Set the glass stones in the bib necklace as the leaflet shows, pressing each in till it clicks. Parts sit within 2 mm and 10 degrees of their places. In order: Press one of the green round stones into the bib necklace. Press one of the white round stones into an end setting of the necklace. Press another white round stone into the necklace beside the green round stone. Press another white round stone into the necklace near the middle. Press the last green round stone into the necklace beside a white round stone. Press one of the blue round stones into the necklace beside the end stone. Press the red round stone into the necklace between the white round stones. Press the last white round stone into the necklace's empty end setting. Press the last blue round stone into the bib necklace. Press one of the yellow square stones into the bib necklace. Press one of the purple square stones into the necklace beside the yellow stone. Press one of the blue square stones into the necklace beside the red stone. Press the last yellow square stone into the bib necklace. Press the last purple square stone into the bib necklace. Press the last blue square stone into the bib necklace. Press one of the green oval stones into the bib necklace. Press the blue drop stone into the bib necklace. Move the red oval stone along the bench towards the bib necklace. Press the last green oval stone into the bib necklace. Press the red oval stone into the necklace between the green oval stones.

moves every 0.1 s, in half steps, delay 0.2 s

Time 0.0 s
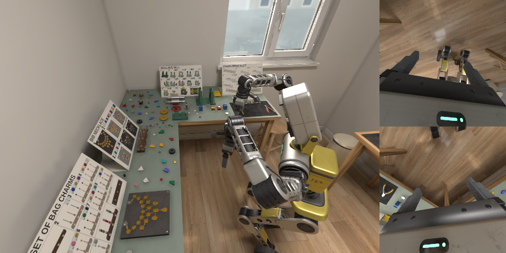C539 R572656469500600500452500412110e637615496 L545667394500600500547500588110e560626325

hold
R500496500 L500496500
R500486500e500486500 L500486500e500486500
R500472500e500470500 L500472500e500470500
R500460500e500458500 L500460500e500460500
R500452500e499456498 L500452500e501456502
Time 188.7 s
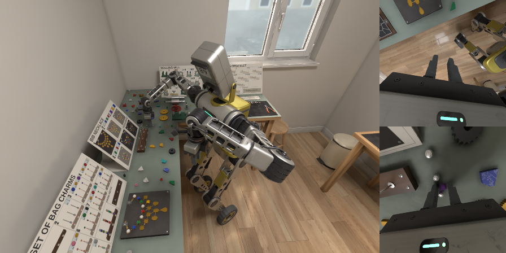C539 R417720526500600500491500600025e470636567 L504645371500600501548500588024e565612338

hold
R500486500
R500462500
R504430492e518498512
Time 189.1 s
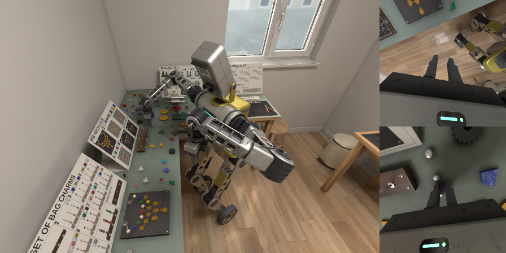C539 R418720526500600500491500600015e470636567 L504645371500600501548500588024e565612338

R512404482e518502512
R526408457500492500500
R545438426500478497500
R558472402500468497500
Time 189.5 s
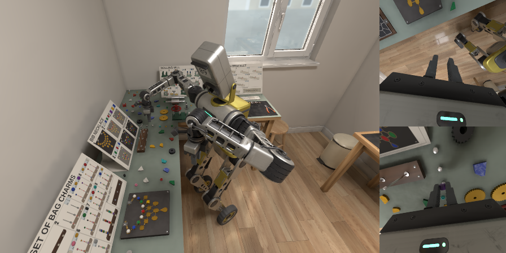C539 R419704523499600500491500600015e474636569 L504645371500600501548500588024e565612338

R559490389500462500500
R550498384500460500500
R537502380499458498500
R530502377499460498500
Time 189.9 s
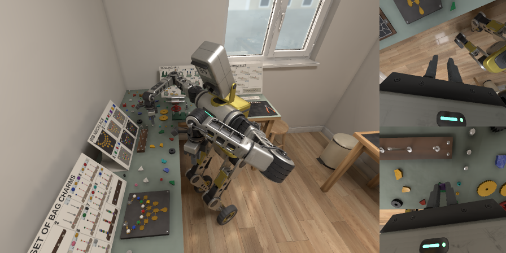C539 R431698503500600500467500594015e469637566 L504645371500600501548500588024e565612338

R532500376499460498500e413516412
R528500377500460500500e417512402
R518500377498460501500e425508389
R500500377497460500500
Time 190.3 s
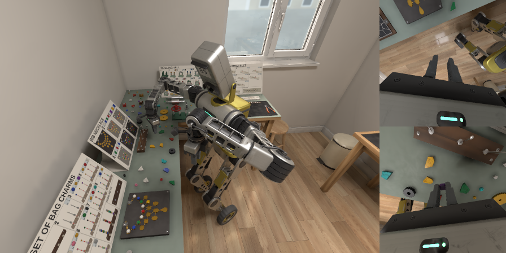C539 R438698477501600500441500580015e451641550 L504645371500600501548500588024e565611338

R476498380497460500500
R460500381500458500500
R454500383500458500500
R451500387498460501500
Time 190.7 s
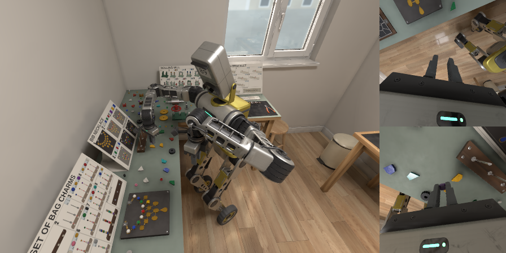C539 R436698451501600500420501560015e437642526 L504645371500600501548500588024e565612338

R453500393497464502500
R460500410498470501500
R470500433498476501500
R479500461498486501500
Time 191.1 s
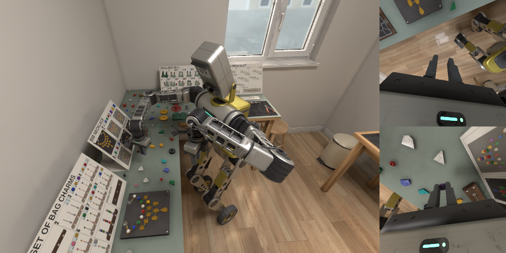C539 R427698428501600500406500535015e433643502 L504645371500600500548500588024e565612338

R490500485498494501500
hold
hold
hold
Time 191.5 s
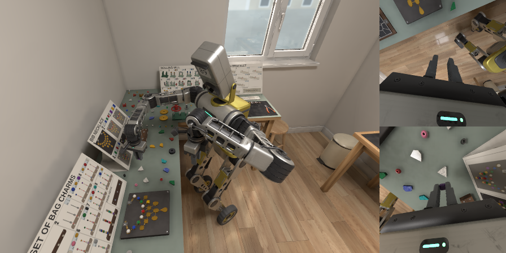C539 R423698420500600500403500526015e434643492 L504645371500600501548500588024e565612338

hold
B500500501
B500500509
B500500525
R500500497 L502500499 B500500542
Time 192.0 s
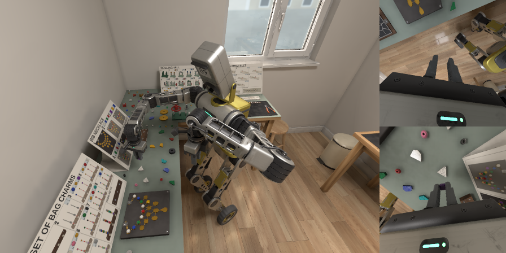C539 R423698420500600500403500526015e434643492 L504645371500600501547500588024e565612338

R502500496 B500500556
B500500565
R502500499 L502500499 B500500568
B500500565
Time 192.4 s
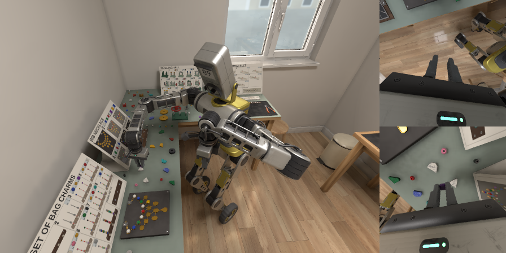C539 R430698404500600500401500513015e431643479 L517645366500600501535500594024e578612341

B500500557
B500500545
R498500501 L498500501 B500500529
B500500512
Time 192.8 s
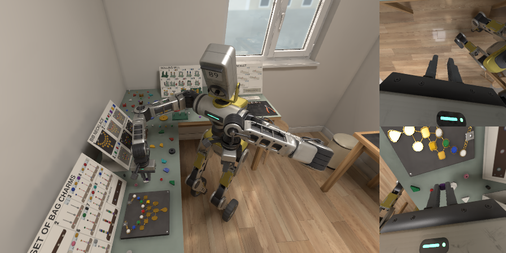C539 R443698383500600500400500495015e430643456 L535645362499600501518500598024e601612349

R497500502 L497500502
hold
hold
hold
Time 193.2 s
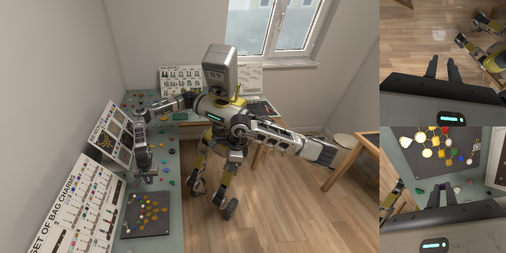C539 R445698380500600500400500491015e430643450 L538645362499600500514500599024e607612352

R489500481
R477506460
R471534449
R475564454
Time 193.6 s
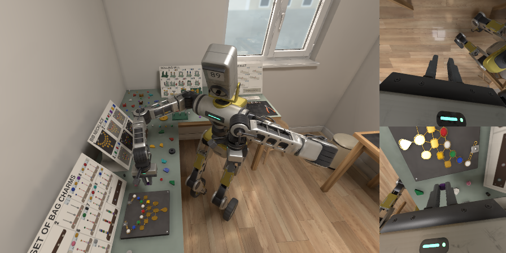C539 R443698378500600500400500491015e431643450 L538645362500600500514500599024e606612352

R485568472
R495552489
R499528498
hold
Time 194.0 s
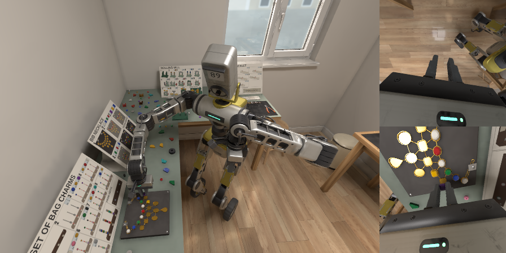C539 R439710370500600500400500491015e437648441 L538645362500600500514500599024e606612352

hold
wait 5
R500506503
R500512503
R500514500
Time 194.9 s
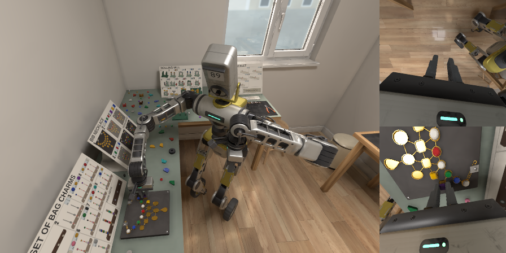C539 R439712370500600500400500491015e437649441 L538645362500600500514500599024e606612352

R502512499
R500514500
R500518500
R500524500
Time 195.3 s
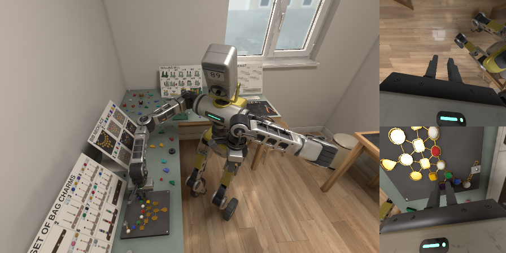C539 R439714370500600500400500491015e437650441 L538645362499600501514500599024e606612352

R500534500
R500536503
R500530503
R500518503
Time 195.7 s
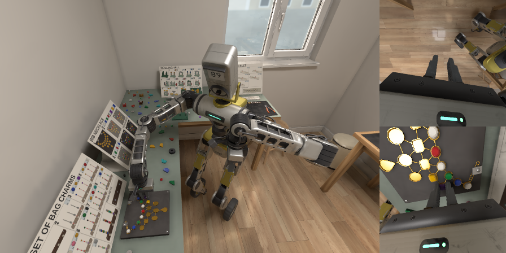C539 R439716370500600499400500491015e438651441 L538644362499600500514500599024e606612352

R500506503
R500502503
hold
hold
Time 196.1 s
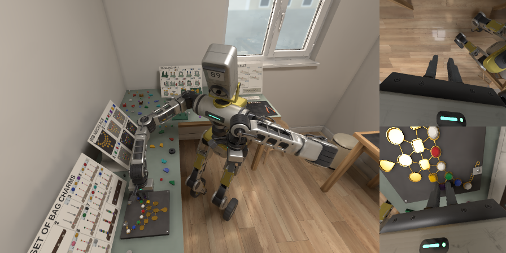C539 R439716370500600500400500491015e438651441 L538645362499600501514500599024e606612352

hold
R500502500500500500510
hold
hold
R500500500
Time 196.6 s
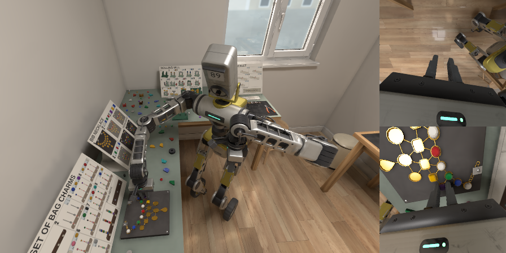C539 R439716370500600500400500491015e437651441 L538645362499600500514500599024e606612352

R500496500
R500486500
R500478500
R500484500
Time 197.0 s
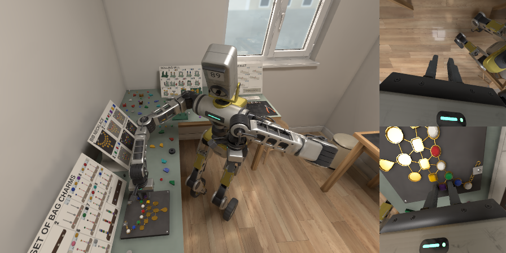C539 R439716370500600500400500491025e437651441 L538645362500600500514500599024e606612352

hold
hold
R500502500
R500506500502498499500
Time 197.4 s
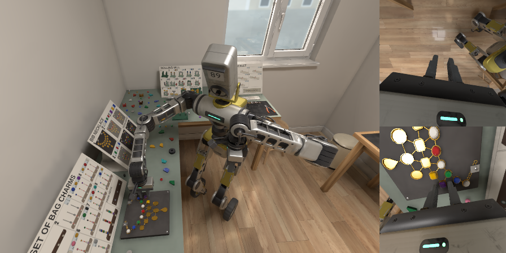C539 R439713370500600500400500491025e437650442 L538645362500600500514500599024e606612352

R500510500
R500510500500500500500
R500508500
R500506500
R500504500
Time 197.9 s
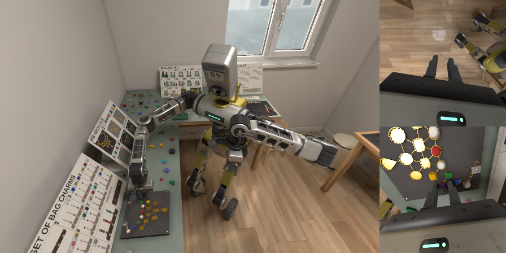C539 R439714370500600500400500491025e437650441 L538645362500600501514500599024e606612352

hold
hold
R500500500500500500475
hold
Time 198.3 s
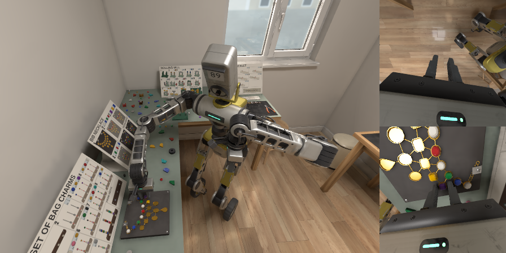C539 R439715370500600500400500491025e437651441 L538645362500600500514500599024e606612352

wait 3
R500494500
R500486500
R500480500
R500476500500502500500
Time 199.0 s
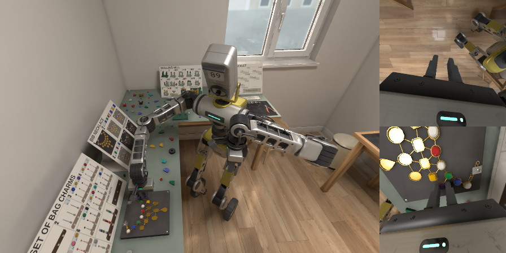C539 R439715370500600500400500491015e437651441 L538645362500600501514500599024e606612352

R500480500
hold
R500502500
hold
